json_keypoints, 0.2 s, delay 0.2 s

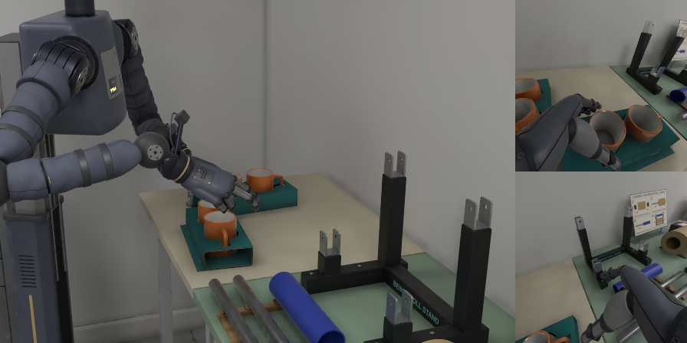R 447 -278 1061, 22 63 -74, 94 -34 0, 96, tips 15 -13 123, 24 106 124, 7 106 125, -10 41 66, -21 39 60. L 358 5 949, 22 -64 -74, -94 -33 0, 96, tips 15 10 124, 21 -102 126, 3 -103 125, -12 -104 122, -28 -102 103. Base. Camera 645 -1746 1622, -9 94 -32, 100 10 0
{"right": {"points": [420.5, -353.6, 1150.5, 392.8, -258.5, 1061.3, 502.0, -297.6, 1061.2], "thumb": [15.3, -12.7, 122.9], "index": [23.8, 105.6, 123.9], "middle": [6.5, 106.4, 125.2], "ring": [-9.6, 40.6, 66.3], "little": [-21.4, 38.7, 60.0]}, "left": {"points": [330.7, 81.4, 1037.4, 302.9, -14.5, 949.2, 412.2, 24.2, 948.9], "thumb": [15.4, 9.5, 123.9], "index": [20.8, -101.8, 125.5], "middle": [3.4, -103.2, 125.3], "ring": [-12.3, -103.5, 121.9], "little": [-28.1, -102.3, 103.3]}, "base": [0.0, 0.0, 0.000]}

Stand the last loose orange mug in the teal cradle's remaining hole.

{"right": {"points": [420.3, -353.5, 1150.8, 392.7, -258.4, 1061.6, 501.8, -297.5, 1061.4], "thumb": [15.4, -12.7, 123.0], "middle": [6.6, 106.3, 125.0], "ring": [-9.6, 40.7, 66.3], "little": [-21.2, 38.6, 60.0]}, "left": {"points": [341.5, 118.7, 1084.2, 313.8, 22.8, 995.9, 423.1, 61.5, 995.6], "thumb": [15.4, 12.5, 122.9], "index": [20.8, -105.8, 124.5], "middle": [4.4, -106.2, 125.3], "ring": [-12.3, -106.5, 121.9], "little": [-28.1, -104.3, 102.3]}}
